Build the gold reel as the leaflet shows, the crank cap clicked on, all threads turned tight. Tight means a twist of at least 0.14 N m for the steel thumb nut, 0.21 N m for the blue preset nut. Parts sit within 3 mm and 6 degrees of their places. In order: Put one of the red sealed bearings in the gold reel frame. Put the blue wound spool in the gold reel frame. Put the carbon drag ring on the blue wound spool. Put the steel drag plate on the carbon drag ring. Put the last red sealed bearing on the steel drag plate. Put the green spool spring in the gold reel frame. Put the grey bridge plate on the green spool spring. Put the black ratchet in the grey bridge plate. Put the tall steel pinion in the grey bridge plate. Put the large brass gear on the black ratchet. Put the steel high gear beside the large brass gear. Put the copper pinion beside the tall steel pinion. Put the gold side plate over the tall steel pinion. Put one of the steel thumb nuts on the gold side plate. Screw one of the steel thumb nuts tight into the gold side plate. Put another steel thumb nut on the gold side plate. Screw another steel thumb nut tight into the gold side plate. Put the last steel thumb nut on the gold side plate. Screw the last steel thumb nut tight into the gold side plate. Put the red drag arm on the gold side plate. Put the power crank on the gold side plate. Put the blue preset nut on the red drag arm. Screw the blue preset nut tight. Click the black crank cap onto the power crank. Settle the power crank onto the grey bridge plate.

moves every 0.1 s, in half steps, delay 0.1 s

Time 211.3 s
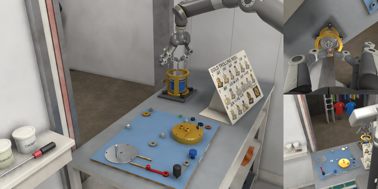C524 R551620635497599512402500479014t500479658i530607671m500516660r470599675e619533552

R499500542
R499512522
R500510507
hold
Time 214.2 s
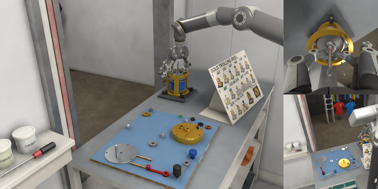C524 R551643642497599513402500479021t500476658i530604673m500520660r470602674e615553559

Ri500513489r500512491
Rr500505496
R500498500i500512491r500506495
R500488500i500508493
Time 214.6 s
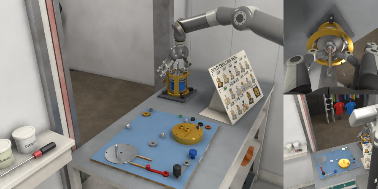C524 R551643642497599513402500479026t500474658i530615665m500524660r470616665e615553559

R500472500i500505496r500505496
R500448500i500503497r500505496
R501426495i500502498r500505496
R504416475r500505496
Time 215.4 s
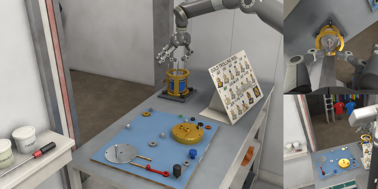C524 R552622633496599514402499479027t500474658i530624657m500524660r470624658e620532552

R509522402497502499500
R510528392
R505534388497502499500
R498542387
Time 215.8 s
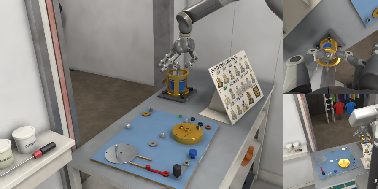C524 R555627612497599513402500481027t500474658i530624657m500524660r470624657e624517543

R492548393497502499500
R485552397497502499500
R477558402497502499500
R471566408497502499500
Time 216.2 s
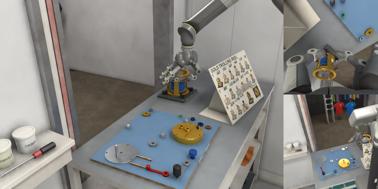C524 R554637588497599512402499482027t500474658i530624657m500524660r470625657e622511534

R468572414497502499500
R470572425
R479574445
R488568468
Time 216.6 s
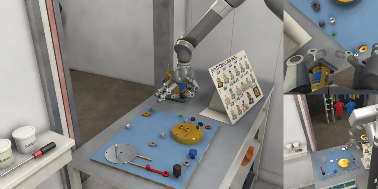C524 R547652569498599511401500484027t500474658i530624657m500524660r470625657e612515529

R495550487
R499530498498500501500
R500512500
R500502500500500500500
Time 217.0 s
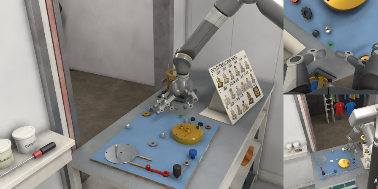C524 R546664564498599510401500484027t500474658i530624657m500524660r470625657e607521530

hold
hold
R500510500
R500522500
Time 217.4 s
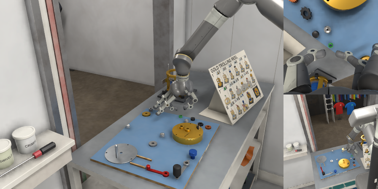C524 R546664564498599510401500484027t500474658i530624657m500524660r470625657e606521530

R499534498
R501540497
R500532500
R501522502
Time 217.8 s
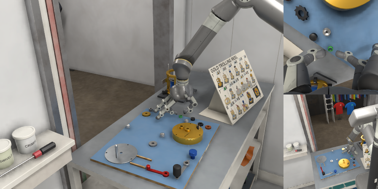C524 R546671564498599510401500484027t500474658i530624657m500524660r470625657e604526531

R501510502
hold
R500500500
hold
Rt500504500m500496500
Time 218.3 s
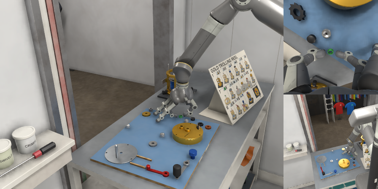C524 R546674564498599510401500484027t500474658i530624657m500524660r470625657e603528531

Rt500505500m500495500
Rm500495500
Rt500504500m500495500
Rt500503500m500495500
Rt500503500m500495500
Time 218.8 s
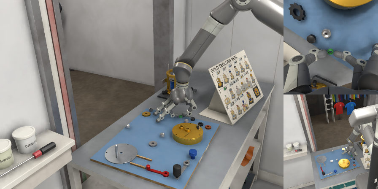C524 R546674564498599510401500484016t500479658i530624657m500518660r470625657e603528531

Rt500504500m500495500
Rt500500499i500499501m500498499r500499501
Rt500501498i500494505m500496497r500496504
Ri500493506r500493506
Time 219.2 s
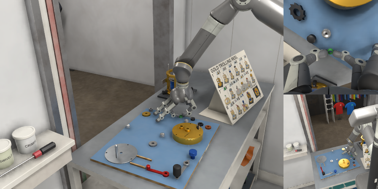C524 R546674564498599510401500484012t500480659i530624657m500516661r470624657e603527531

R500500500t500503498i500492506m500495498r500493506
R500494500i500492506r500495504
R500486500t500504499i500492506m500494498r500496503
R500478500t500505498i500492505r500495503
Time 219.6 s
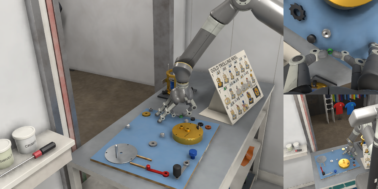C524 R546673564498599510401500484010t500480657i530615664m500514659r470616665e603527531

R500472500i500492505m500494497r500496503
R500472500i500492505r500498501
R502478499i500492505m500493497
R500488500i500492504
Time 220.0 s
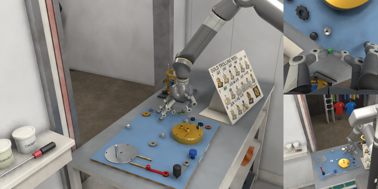C524 R546668564498599511401500484010t500481658i530606671m500514660r470608670e605524530

R500496500i500494503r500496502
Ri500495502r500494503
Ri500496502r500494504
R500498500r500494503
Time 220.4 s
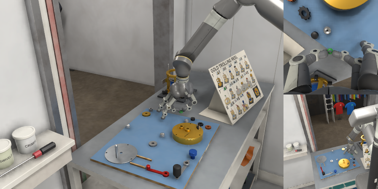C524 R546666564498599510401500484010t500481658i530597675m500514660r470605672e605523530

R500490500
R502476503
R508458518r500497501
R515444537
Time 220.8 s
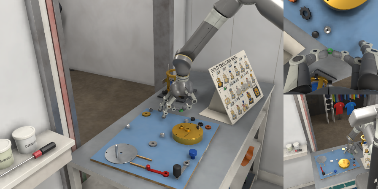C524 R546664564498599510401500484010t500481658i530595676m500514660r470599675e607521530

R523434558r500496501
R529428573500498500500
R529426580
R527428584500498500500
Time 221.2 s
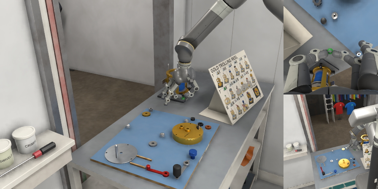C524 R550650576498599511401500483010t500481658i530595676m500514660r470594676e615515532

R523434589
R516440593499498498500
R507446598
R503452603500498500500
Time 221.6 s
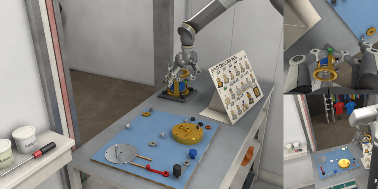C524 R555635596498599510402500482010t500481658i530595676m500514660r470594676e623513538

R497458604
R492462605
R490468597502498499500
R490472589
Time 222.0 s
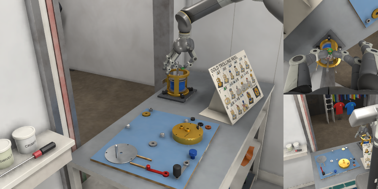C524 R554625619498599510402500481010t500481658i530595676m500514660r470594676e622523547

R491476580
R492482565501500502500
R493484555501498502500
R496492540
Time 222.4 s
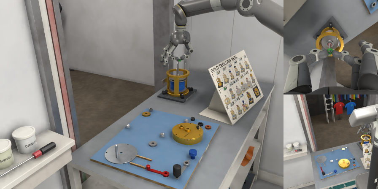C524 R552620636498600510402500480010t500481658i530595676m500514660r470594676e617539555

R498508524
R497512511
hold
R498500501
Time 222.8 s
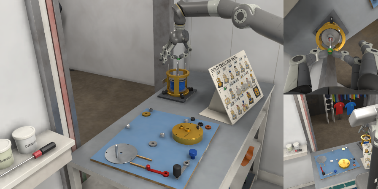C524 R551620642498599510402500479010t500481658i530595676m500514660r470594676e615550558

hold
hold
R500502500
R499510503
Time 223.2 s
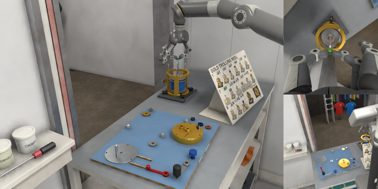C524 R551621642498599510402500479010t500481658i530595676m500514660r470594676e615551558

R499516503
R498520501
R500524500
R500532500
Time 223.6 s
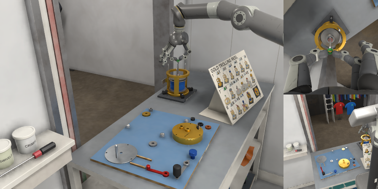C524 R551624642498599510402500479010t500481658i530595676m500514660r470594676e614552558

R500544500
R500552500
R500554500
R500552500
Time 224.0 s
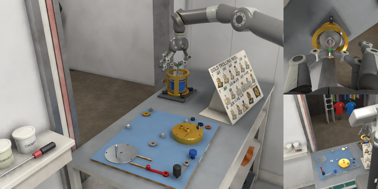C524 R551633642498599510402500479010t500481658i530595676m500514660r470594676e614554559

R500540500
R500528500
R500514500
hold
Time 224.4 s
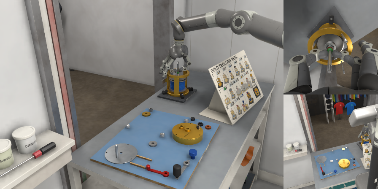C524 R551642642498599510402500479010t500481658i530595676m500514660r470594676e614557560

hold
hold
Rt500502499m500496498
Rt500501500m500499500
Rt500498500m500502500
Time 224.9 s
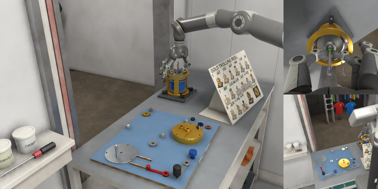C524 R551643642497599510402500479010t500480658i530595676m500514660r470594676e614557560

Rt500497500m500503500
Rt500495500m500505500
Ri500514493m500507500r500513494
Rt500498500i500517491m500505500r500520489
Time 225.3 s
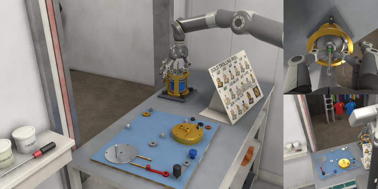C524 R551643642498599510402500479017t500477658i530595676m500517660r470594676e614557560

Ri500517490
Ri500514490r500515490
Ri500512490r500511492
R500492500i500510492r500509493
